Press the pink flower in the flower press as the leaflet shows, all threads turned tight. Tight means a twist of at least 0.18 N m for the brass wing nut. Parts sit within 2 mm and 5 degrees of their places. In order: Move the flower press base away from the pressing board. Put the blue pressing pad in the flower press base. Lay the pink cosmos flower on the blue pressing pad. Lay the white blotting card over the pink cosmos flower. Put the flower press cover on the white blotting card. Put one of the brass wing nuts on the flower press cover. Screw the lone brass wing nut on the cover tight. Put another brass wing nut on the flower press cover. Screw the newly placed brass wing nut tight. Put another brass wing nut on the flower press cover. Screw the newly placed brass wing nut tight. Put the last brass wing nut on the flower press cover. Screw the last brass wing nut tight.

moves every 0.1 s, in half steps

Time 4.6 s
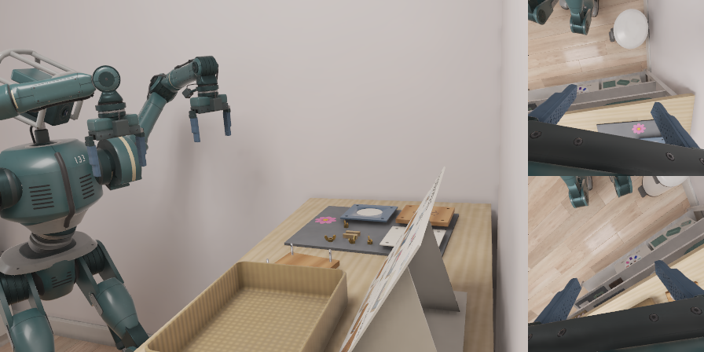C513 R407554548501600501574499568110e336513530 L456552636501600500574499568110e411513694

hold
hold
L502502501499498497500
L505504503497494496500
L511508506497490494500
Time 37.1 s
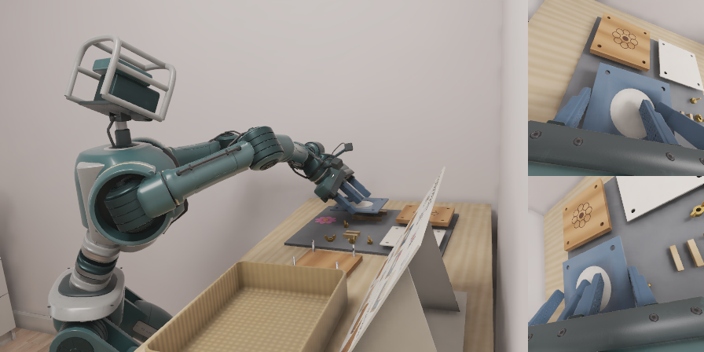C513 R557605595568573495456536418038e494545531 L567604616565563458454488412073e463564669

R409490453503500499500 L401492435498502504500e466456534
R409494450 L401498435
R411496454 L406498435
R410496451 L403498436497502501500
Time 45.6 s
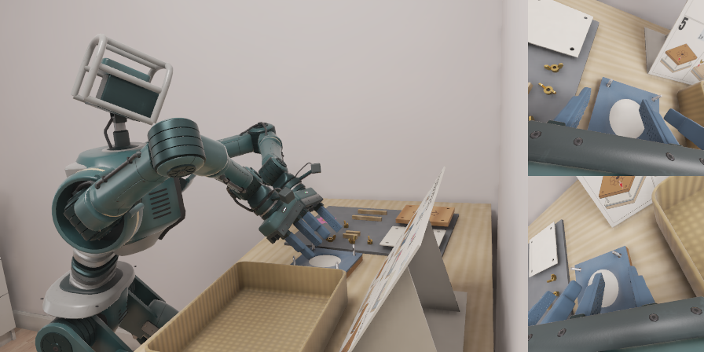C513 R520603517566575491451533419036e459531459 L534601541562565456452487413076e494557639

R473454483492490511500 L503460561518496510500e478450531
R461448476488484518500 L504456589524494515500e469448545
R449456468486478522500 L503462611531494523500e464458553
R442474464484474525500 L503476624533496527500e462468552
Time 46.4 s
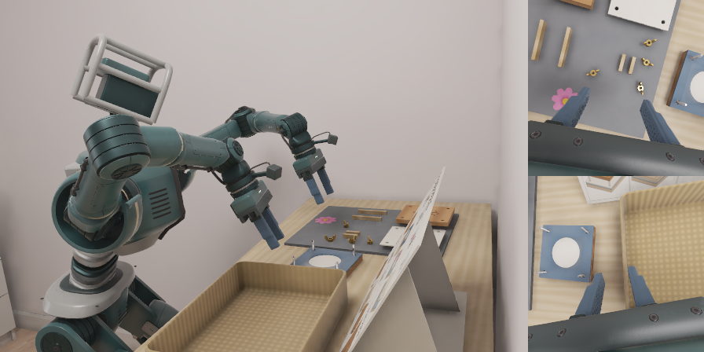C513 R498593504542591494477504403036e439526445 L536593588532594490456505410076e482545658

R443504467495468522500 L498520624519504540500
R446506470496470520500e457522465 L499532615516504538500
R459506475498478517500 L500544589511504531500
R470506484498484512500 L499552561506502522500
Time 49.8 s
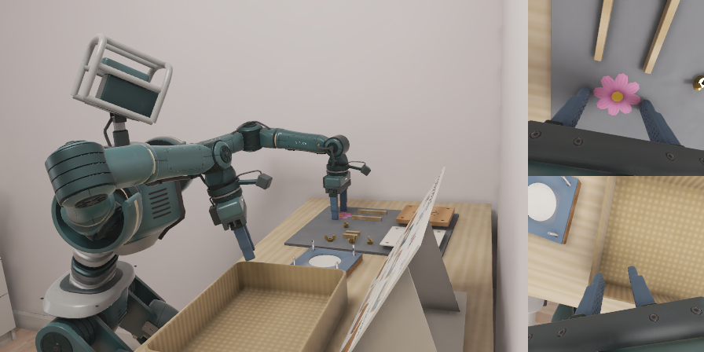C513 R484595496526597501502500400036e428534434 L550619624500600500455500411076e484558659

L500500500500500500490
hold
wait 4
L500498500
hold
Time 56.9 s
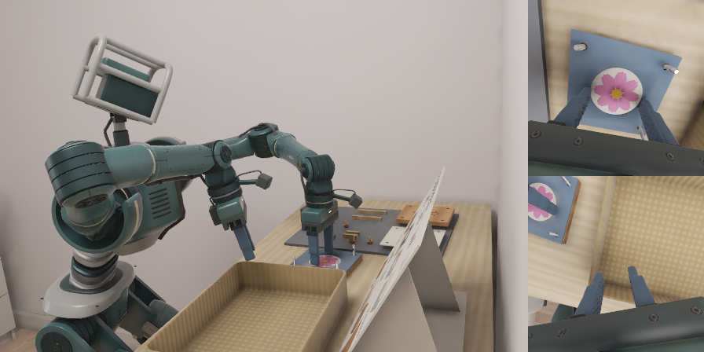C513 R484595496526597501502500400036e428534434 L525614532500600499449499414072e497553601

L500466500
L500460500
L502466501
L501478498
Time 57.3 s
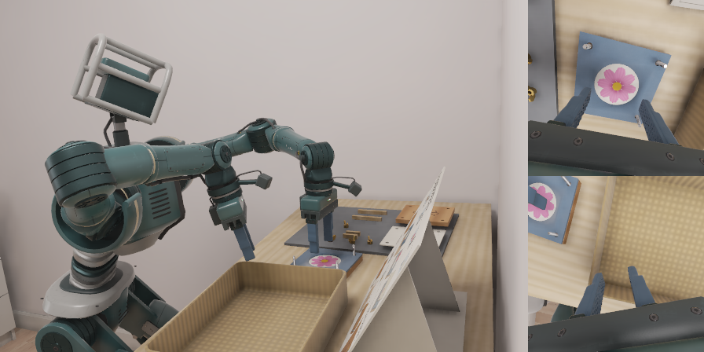C513 R484595496526597501502500400036e428534434 L526607532500600499449499414072e496549602

L501490498
hold
hold
R519502508501502498500 L512494507497500496497
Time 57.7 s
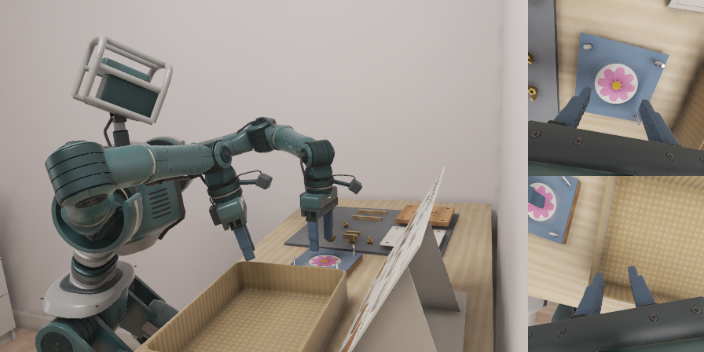C513 R484595496526597501502500400036e428534434 L526606532500600499449499414072e496549601

R540504519503506495500 L527486513493498492500
R569506533503512490500 L547480523488498489500
R590508544505516487500e566474550 L562480529484498484500
R607508551506518485500 L575484534479498480500
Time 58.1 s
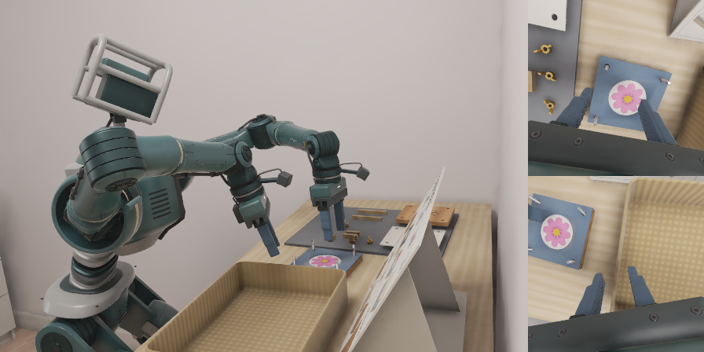C513 R500596504533594501493503400036e438530441 L537602537510599489450496414069e496548608

R614508555507520483500 L580490537478496477500
R617510557508522481500 L584494539478496477500
R621510559509522480500 L583496540478496477500
R617508557511520481500e567506573 L579498539480496478500
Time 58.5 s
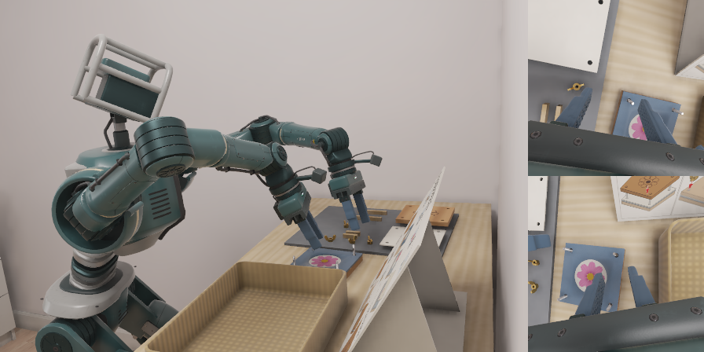C513 R525598515544590500478510403036e455529456 L554600545527593475451490413069e497550620

R615506556510518482500 L579498539483496477500
R616506554510518482500 L582498538482496474500
R622508557511520481500 L584500539482496474500
R623506558511520481500 L586500542482494474500
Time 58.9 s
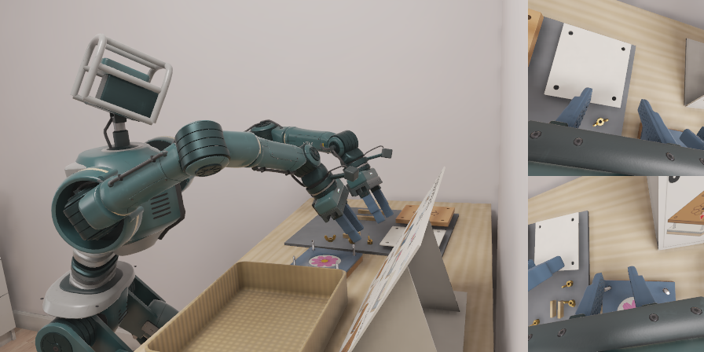C513 R550600527555584499467521408036e469534472 L571600553543583464452488413069e497555628

R621504559511520481500 L584502541483494473500
R614502555511518481500 L578504540485494474500
R603502549510516482500 L569504536486494476500
R584504539508514486500 L557506529487496482500
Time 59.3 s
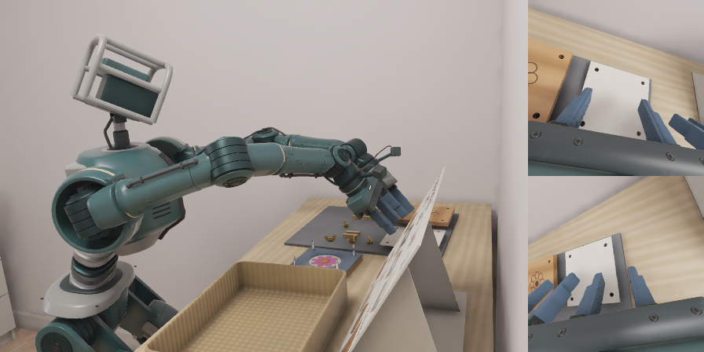C513 R572601538564577497458531415036e478545491 L587601561558569458453487413069e497561632

R562506529507510488500 L541510520492498486500
R544506519505506491500 L529508514494498490500
R530504512503504495500 L519506511497498494500
R515500506
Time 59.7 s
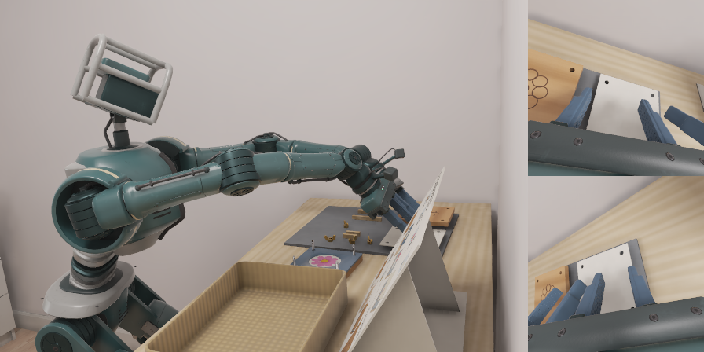C513 R580602541567574496456535417036e481553503 L593602565563564456453486413069e497565632

hold
hold
hold
R501510498 L501508498
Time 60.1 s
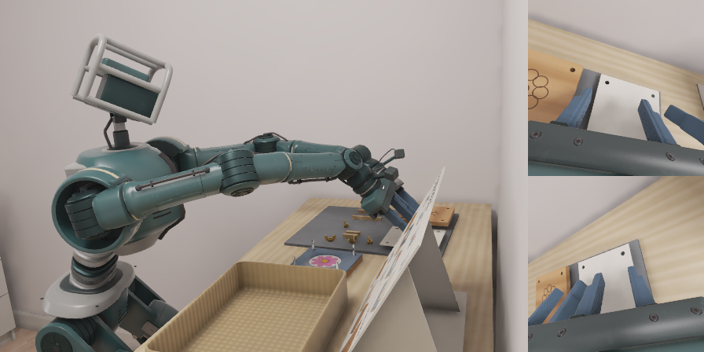C513 R580602541567574496456536417036e481553503 L593602564563564456453486413069e497565632

R501520498501502498500 L502516496501500498500e499500497
R502532496 L502528496
R502538496501502498500 L500532496
R501540498 L500536496500498500500
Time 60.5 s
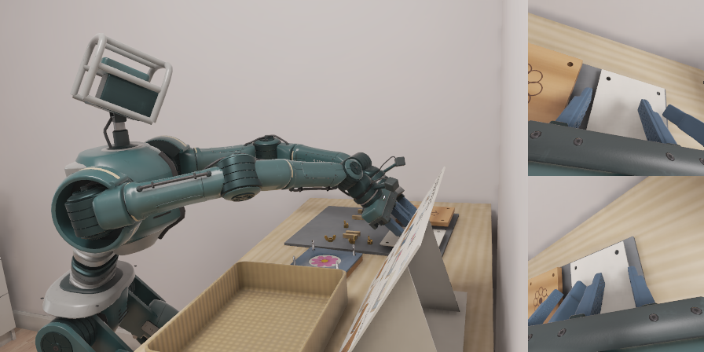C513 R581609541568573496456537418036e481556503 L593608563563564456453487413069e497566631

R502532501 L500530496
R503520504 L498520495
R503512506 L497512494
R506504510 L496504491
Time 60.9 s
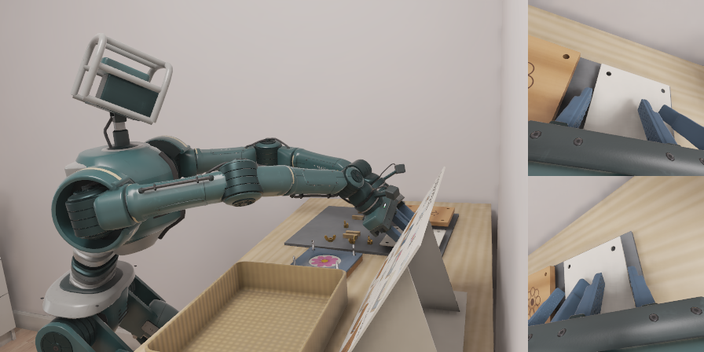C513 R582613541568573496455537418036e482559504 L593612562564564457454487412070e497568630

R506500510 L494502490
R503496511 L493498487
R502490513503498499500 L493492487
R500480512 L493480487
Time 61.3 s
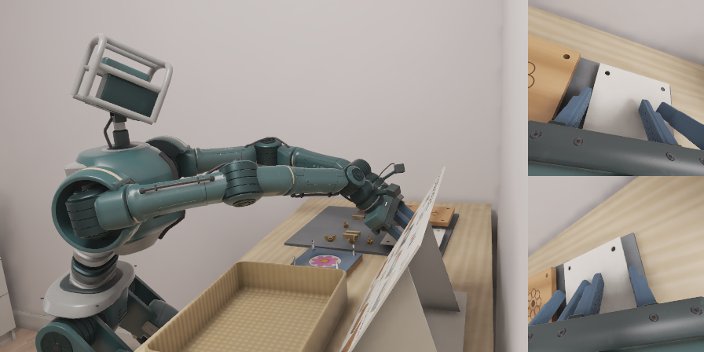C513 R582612542568573495455536418038e482560506 L593611562565564458455488412071e497568630

R500472512 L493470487
R501472510 L493472487
R501478510 L495480488
L496488486
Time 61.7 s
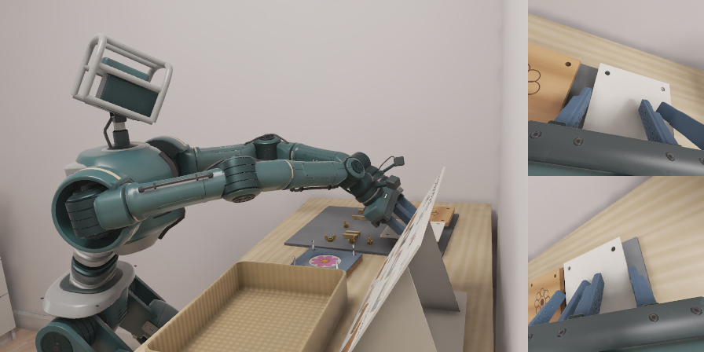C513 R582607542568573495455536418038e481557506 L593606562565564458455488412071e497565630

hold
L493498487
hold
hold
R485490506 L479490484
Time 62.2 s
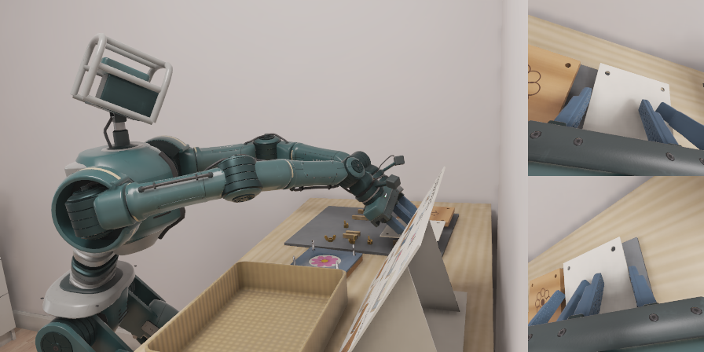C513 R582607542568573495455536418038e481557506 L593606562565564458455488412071e497565630

R467482502e492450464 L461482479
R440470493503500499500e484428441 L434472471497504501500
R416468486 L412468466
R400474482503500499500 L394472461
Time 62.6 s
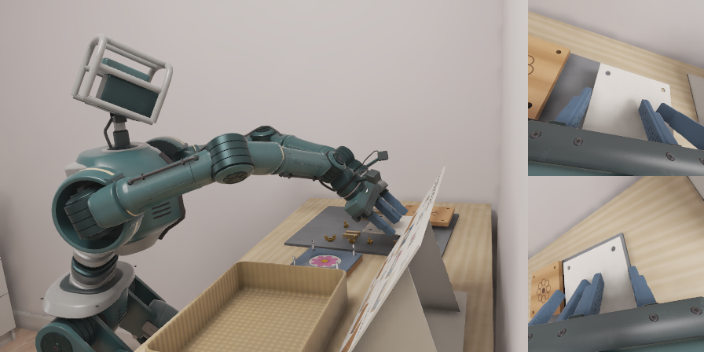C513 R568601538568573494454536419038e478544495 L579600558565563458454488412071e495560637

R391484479503500499500 L385482460497506501500e483468536
R386492479 L381492460
R385494476503500499500e460446444 L381494460
R385496476502502501500e459452450 L382498458
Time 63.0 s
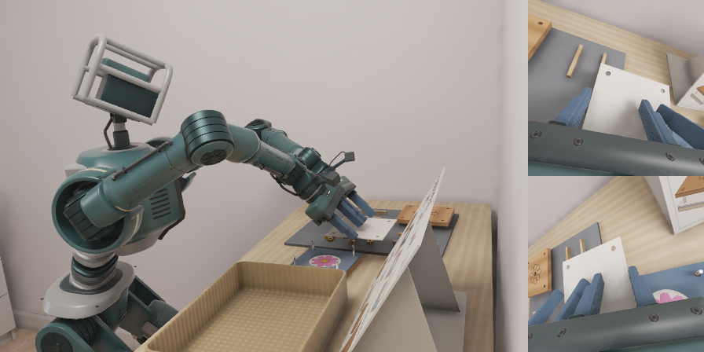C513 R544600533568573493454536419038e470531481 L556599552564563457453488413071e492555644

R387498477e460460453 L381498460496506503500
R389502478e461468454 L382502461
R392504477504500500500e463474459 L384502462
R406508481e472482469 L398508465
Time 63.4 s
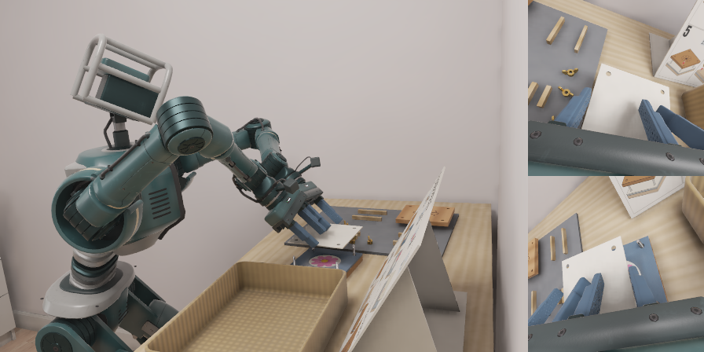C513 R521601527568573492452536420038e462523472 L533600546563563456452488413071e491554645

R422510485503500499500 L414512469
R445510493 L437514477
R469508499e500512484 L459510482499506502500
R487502502503500499500e502514488 L477506488
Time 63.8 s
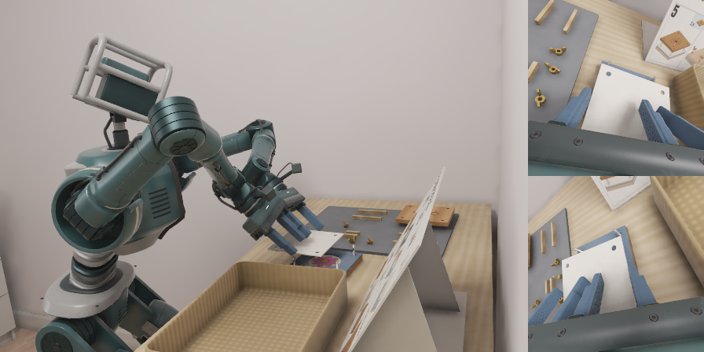C513 R510604525567574492452535420038e459523467 L523602543563564455451488414071e493555641

hold
L493500492496502503500
hold
hold
R509498505 L499500490
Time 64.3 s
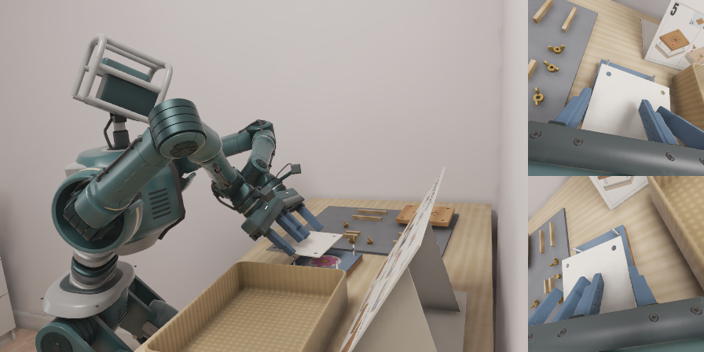C513 R510603525567574492451535420038e459523467 L523602543563564455451487414071e493555641

R516498500 L505500487
R528498495501498498500 L517500482496502503500
R537498491502498501500 L527500476495502504500
R542498489502498501500 L532502474
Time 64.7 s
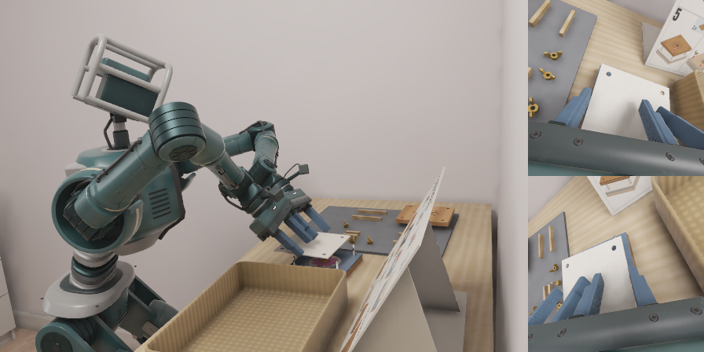C513 R516604522566575491451534420038e459525466 L528602540562564455452486414071e494556640

R541500488502496501500e499506493 L530504475
R532504492 L521506477496502503500
R523506496 L511510483
R512510502 L502514488
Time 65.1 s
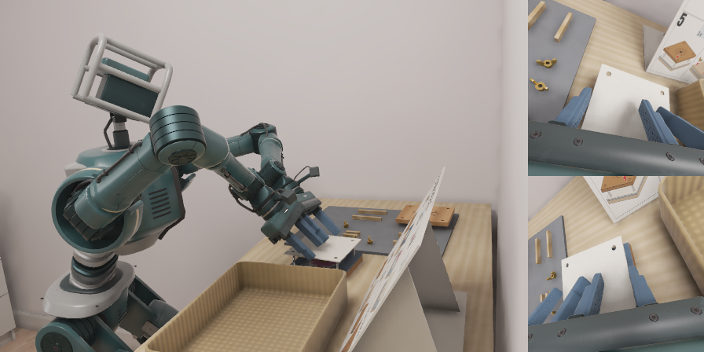C513 R521605519565575492452533419038e460526464 L533604538562564455452485414071e495557637

R506512506 L496516491
R502516508 L493518492
R502518508e513522498 L493518492e502506496
R502518508e514528492 L493520492
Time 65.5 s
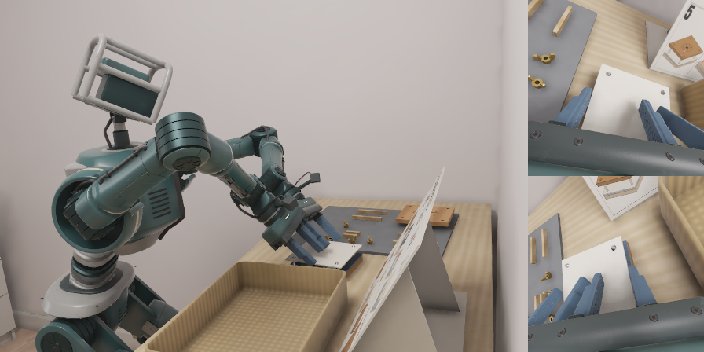C513 R521609519565575491451533419038e462529464 L533608538562564455452485413071e495559637

R503516506e512530491 L494518490
R503512506e508522493 L493516492498504504500
R505508507 L493510492
hold
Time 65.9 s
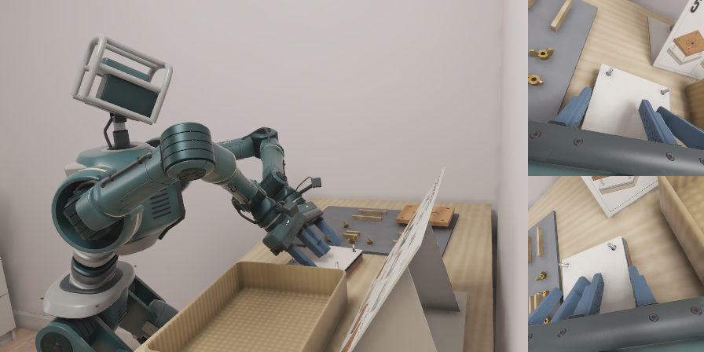C513 R521612519565575491451533419038e463533463 L533611538561565455452485414071e496560636

L491502491497502501500
hold
hold
R502498508503498499500
L491500491496502503500
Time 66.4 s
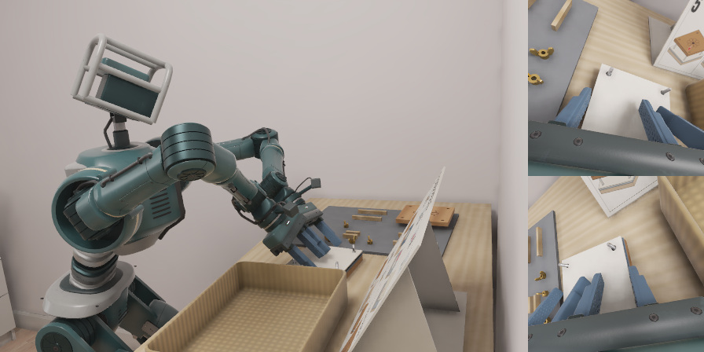C513 R521612519565575491451533419038e464533463 L533611538562564455452485413071e496561636

R503498506501498498500
R502498505 L491502491
L491502491496504503500
R503500506503498499500
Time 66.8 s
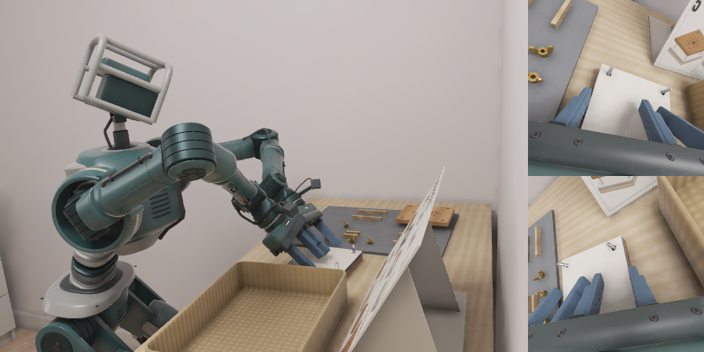C513 R521612519565575491451532419038e464533463 L533612538561565455452485413071e496561636

L493500492
hold
R502496508
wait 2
R502498505 L495500493497502501500
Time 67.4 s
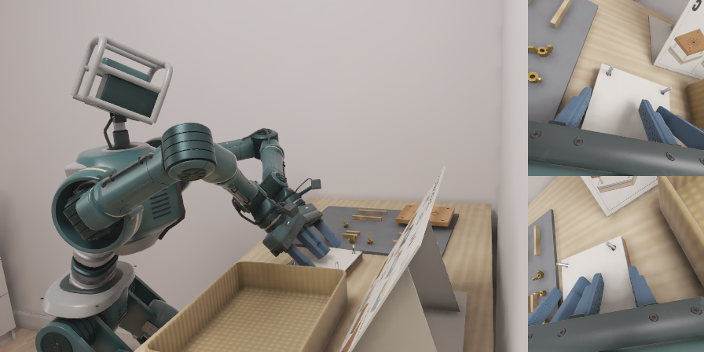C513 R521613519565576491451532419038e464533463 L533612538561565454452484414071e496561636

R501498503 L497500496
R501494498501500498500 L500494500500500500500
R498486495 L503484504
R497470494 L504468505
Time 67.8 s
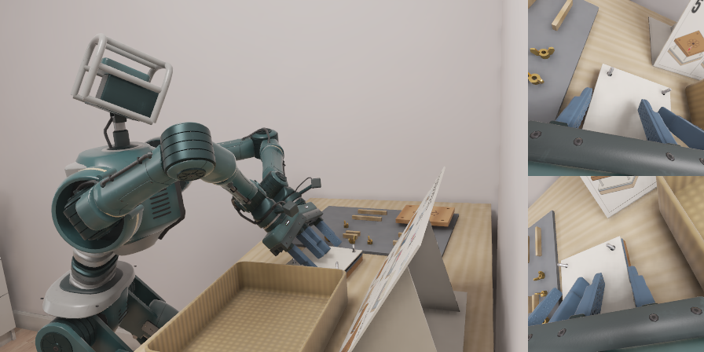C513 R521611519565575491451532419036e463533463 L533611538562565455452485413069e495561637

R495458493500500500500 L505456507
R498460495 L504458505
R500470496 L503472504
R501484498e492486502 L502484501
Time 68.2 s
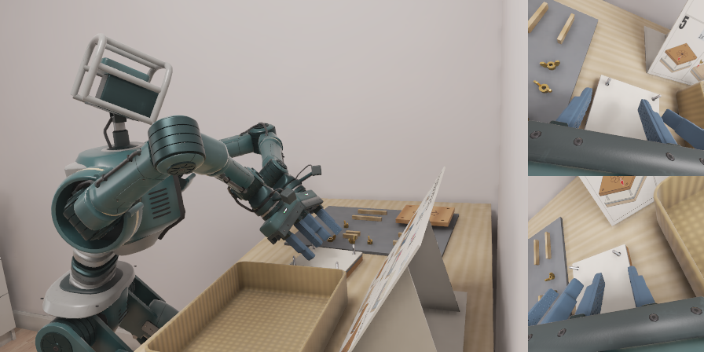C513 R520604517565575491452532419036e459529460 L534603539561564454452484414069e494557638

hold
L500500500
hold
hold
hold
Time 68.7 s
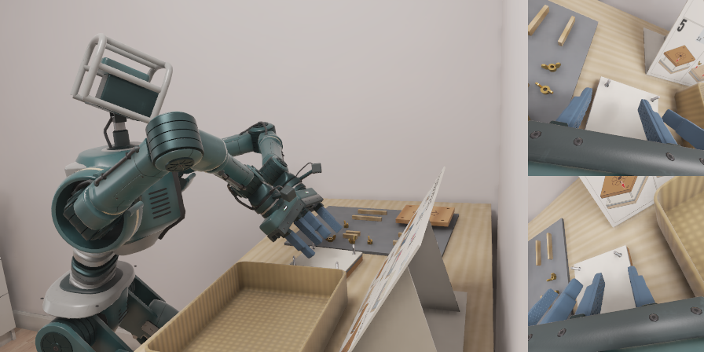C513 R520603517565575491451532419036e459528461 L534602539561564454452484414069e494556638

L509498512496494503463e496494507
L524494527490488506500
L545490552480476512500
L563490573472466519500
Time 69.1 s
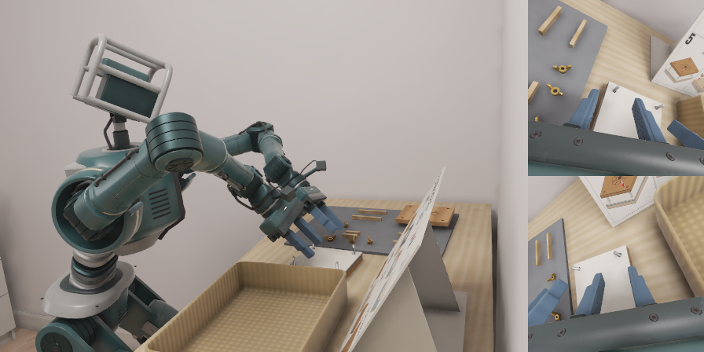C513 R520603517565575491452532419036e459528461 L539601545563564455461476411046e493557643

R500500500 L574494586465462522500e473522563
L577496589465460522500e473518554
L578500590465458522500e475518546
L580500591463456521500e476518539
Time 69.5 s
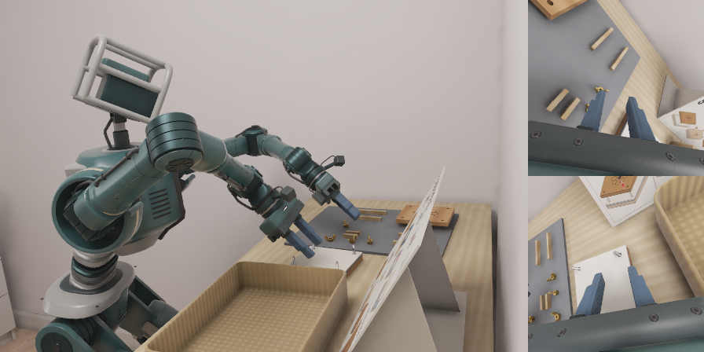C513 R520603517565575491452532419036e459528461 L555600563564563457493449414032e487561654

L578502590463458521500
L575504589465460522500
L575504589465460522500
L575506589465460522500
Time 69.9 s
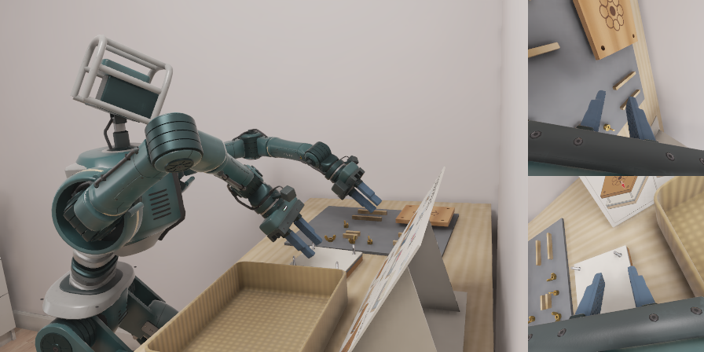C513 R520603517565575491452532419036e458529461 L572600582566563460526430433032e484565660

L572510585468460521500e500510500
L565512574470464518500e506508494
L553516561476470514500
L542522552481476510500
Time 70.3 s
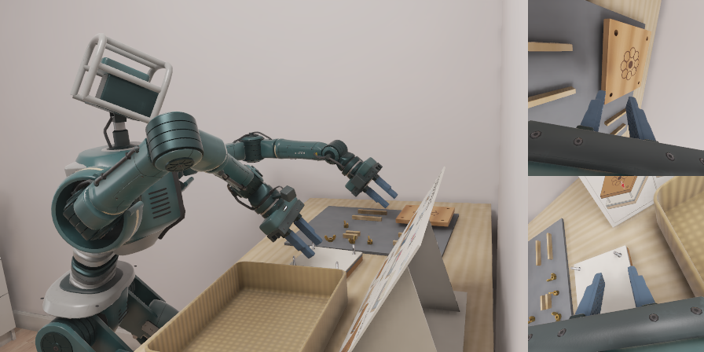C513 R520603517565575491451532419036e459528461 L586603598567564463551424460032e485568659

L531516535487484507500
L518512521493492505500
L508504507496496503500
hold
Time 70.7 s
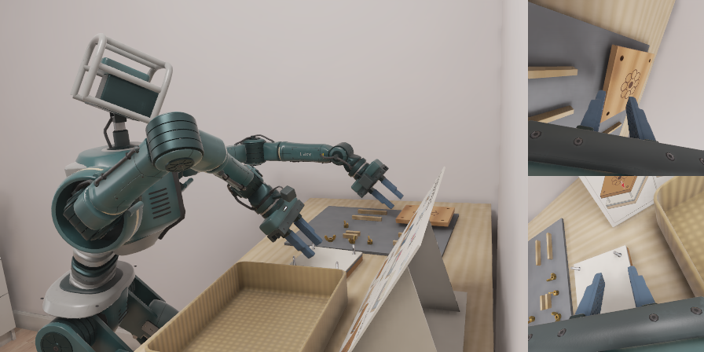C513 R520603517565575491451532419036e459528461 L590606604567564464557424470032e486570657

L500500500
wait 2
L503504499
L504510497501500498500
L507520495
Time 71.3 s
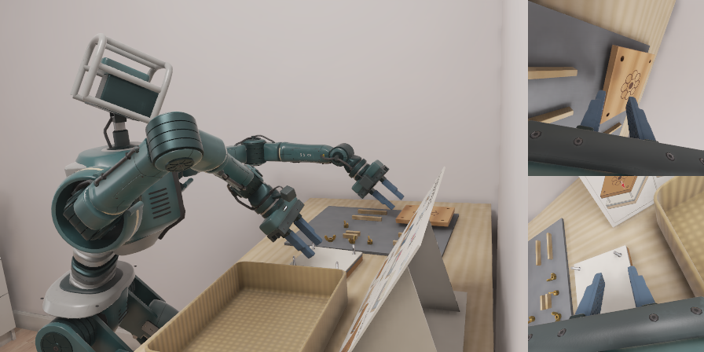C513 R520603517565575491452532419036e459528461 L591607604568564464556423470032e486570657

L513526493502500496500
L515526492
L515522490
L515514492498500499500
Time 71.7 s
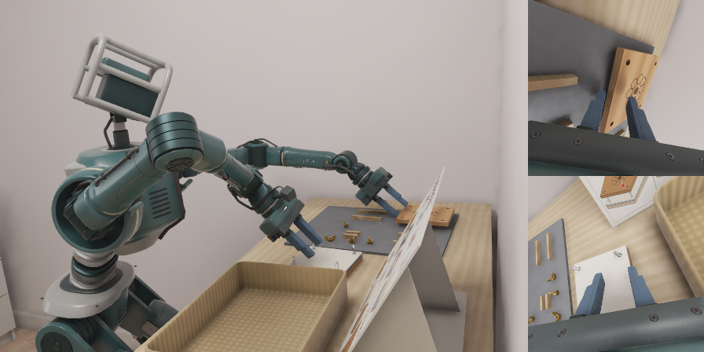C513 R520603517565575491451532419036e459528461 L593612602569563465555423469032e488573654

L514508492
L509504496
L506502497
hold
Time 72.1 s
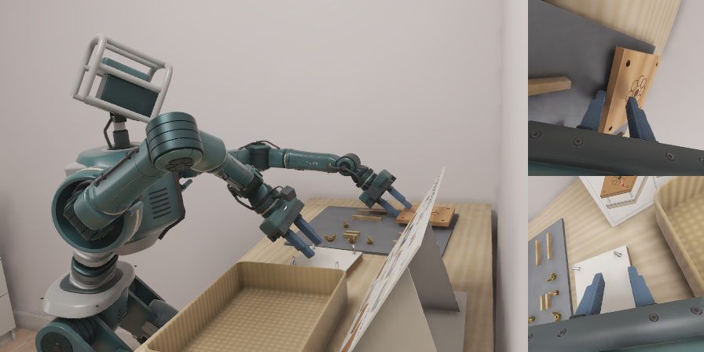C513 R520603517565575491452532419036e459528461 L596613601569563464555422469032e489574651

hold
hold
L500498500500500500468
hold
